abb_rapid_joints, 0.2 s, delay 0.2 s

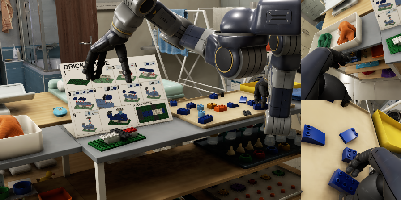R joints 46 9 22 116 7 -89 -14, 273 -527 29, 0 0 -100, 62 -78 0, 38, tips 15 20 124, 23 73 125, 6 73 125, -10 41 66, -22 39 59. L joints -24 101 60 115 -74 -112 -83, 400 333 292, 0 0 -100, -100 0 0, 96, tips 15 12 123, 21 -106 124, 4 -106 125, -13 -107 122, -28 -104 102. Torso joints 578. Base. Camera -277 1101 487, 56 -79 -25, -82 -57 -3
T_ROB_R: MoveAbsJ [45.6,9.4,21.6,116.0,6.5,-89.1,-14.2], vmax, fine, tool0;
T_ROB_R: g_MoveTo 38.2;
T_ROB_R: Set_thumb [15.2,20.1,124.2];
T_ROB_R: Set_index [23.3,73.3,125.4];
T_ROB_R: Set_middle [6.3,73.3,125.2];
T_ROB_R: Set_ring [-9.7,40.7,66.0];
T_ROB_R: Set_little [-21.6,38.9,59.4];
T_ROB_L: MoveAbsJ [-24.4,101.1,59.6,114.8,-74.4,-111.9,-82.7], vmax, fine, tool0;
T_ROB_L: g_MoveTo 96.0;
T_ROB_L: Set_thumb [15.1,12.0,123.1];
T_ROB_L: Set_index [21.1,-105.7,124.2];
T_ROB_L: Set_middle [4.0,-106.2,125.3];
T_ROB_L: Set_ring [-12.5,-106.9,121.5];
T_ROB_L: Set_little [-28.1,-104.4,102.2];
Set_torso [578.2];
Set_base [0.0,0.0,0.0];

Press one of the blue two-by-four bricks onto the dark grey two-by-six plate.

T_ROB_R: MoveAbsJ [45.6,9.2,21.6,115.8,6.6,-88.6,-14.3], vmax, fine, tool0;
T_ROB_R: g_MoveTo 29.3;
T_ROB_R: Set_thumb [15.2,25.1,124.2];
T_ROB_R: Set_index [23.3,68.3,125.4];
T_ROB_R: Set_middle [6.3,68.3,125.2];
T_ROB_R: Set_ring [-9.7,40.9,66.1];
T_ROB_R: Set_little [-21.4,39.0,59.4];
Set_base [-0.1,0.0,0.0];
